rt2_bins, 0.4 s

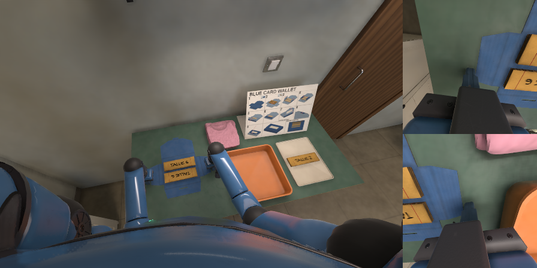R 438 -38 12, 0 0 -100, 37 -93 0, 0. L 336 311 12, 0 0 -100, 20 -98 0, 0. Base. Camera 100 5 889, 54 4 -84, 7 -100 0

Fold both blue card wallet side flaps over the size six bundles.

0 125 132 130 129 126 127 254 128 123 131 129 125 128 255 128 128 128
